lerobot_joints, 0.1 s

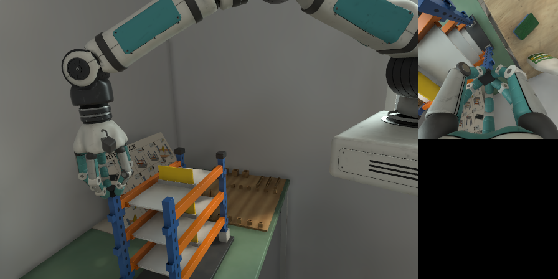R joints -46 51 67 1 64 24, 521 487 1125, -3 -2 -100, 93 37 -3, 16, tips 0 -21 146, 18 -3 146, 6 12 144, -6 12 144, -19 -3 146. Torso joints 874. Base. Camera -13 699 1368, 69 -67 -26, -71 -71 -5
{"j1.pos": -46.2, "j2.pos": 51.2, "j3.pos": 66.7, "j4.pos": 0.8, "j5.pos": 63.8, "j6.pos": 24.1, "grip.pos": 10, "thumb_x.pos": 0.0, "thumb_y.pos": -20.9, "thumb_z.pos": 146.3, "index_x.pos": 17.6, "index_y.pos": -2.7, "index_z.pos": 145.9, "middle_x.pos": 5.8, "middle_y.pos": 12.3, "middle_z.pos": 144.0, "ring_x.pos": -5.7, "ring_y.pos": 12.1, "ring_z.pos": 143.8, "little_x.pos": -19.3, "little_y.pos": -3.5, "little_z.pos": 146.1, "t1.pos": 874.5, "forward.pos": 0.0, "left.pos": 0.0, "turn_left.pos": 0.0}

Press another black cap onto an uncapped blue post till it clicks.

{"j1.pos": -46.2, "j2.pos": 51.2, "j3.pos": 66.7, "j4.pos": 0.8, "j5.pos": 63.7, "j6.pos": 24.1, "grip.pos": 11, "thumb_x.pos": 0.0, "thumb_y.pos": -21.5, "thumb_z.pos": 146.1, "index_x.pos": 18.4, "index_y.pos": -3.0, "index_z.pos": 145.2, "middle_x.pos": 5.4, "middle_y.pos": 12.9, "middle_z.pos": 143.8, "ring_x.pos": -5.6, "ring_y.pos": 12.6, "ring_z.pos": 143.6, "little_x.pos": -20.0, "little_y.pos": -3.3, "little_z.pos": 145.9, "t1.pos": 874.5, "forward.pos": 0.0, "left.pos": 0.0, "turn_left.pos": 0.0}
